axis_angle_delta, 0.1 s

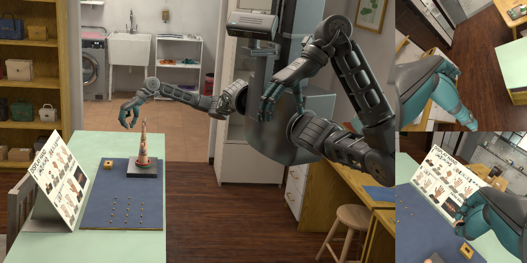R 393 -603 284, 9 14 -99, 100 -2 9, 10, tips 15 34 124, 24 60 125, 6 59 125, -10 43 56. L 338 408 672, 0 0 -100, -100 0 0, 96, tips 15 12 123, 21 -106 124, 4 -106 125, -13 -107 122. Base. Camera 980 1189 980, -44 -83 -35, -89 45 7

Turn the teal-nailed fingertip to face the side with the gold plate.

right position: -4.0 -4.2 2.2; rotation: 0.18 0.08 -0.98 8.1; gripper: 0.0; thumb: -0.1 1.0 -0.3; index: -0.1 -0.3 -0.1; middle: 0.0 -0.6 -0.3; ring: 0.0 -0.1 0.0
left position: 0.0 0.0 0.0
base: 0.0 0.0 0.0
